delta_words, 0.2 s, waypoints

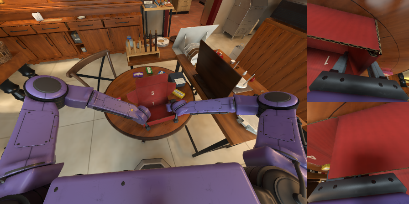R 114 631 416, -17 78 61, -96 0 -27, 7. L -83 623 344, -11 85 52, -96 5 -29, 57. Base. Head -4 55. Camera 660, 0 82 57, 100 0 0

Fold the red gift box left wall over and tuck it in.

R down 4 near 1 tipaway 0 close 7 L left 10 down 5 near 2 tipnear 2 tipleft 5 close 34 B500500500 E500500
